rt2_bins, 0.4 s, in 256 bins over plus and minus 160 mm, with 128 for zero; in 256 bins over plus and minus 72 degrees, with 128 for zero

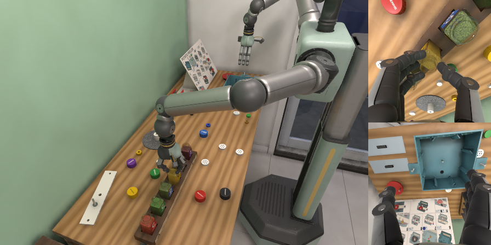R 400 -335 270, 1 0 -100, 0 100 0, 126, tips 0 -75 145, 23 74 147, 0 74 147, -23 74 147. L 542 528 108, -2 -6 -100, 82 58 -4, 32, tips 0 23 145, 23 -15 145, 0 -27 147, -23 -15 145. Base. Camera 213 1126 859, 32 -73 -60, -93 -36 -5

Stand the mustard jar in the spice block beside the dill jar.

0 128 128 128 128 128 128 0 128 128 128 128 128 128 128 128 128 128 128 128 128 128 129 128 128 128 179 128 137 129 128 125 128 128 116 130 128 124 128 128 128 128
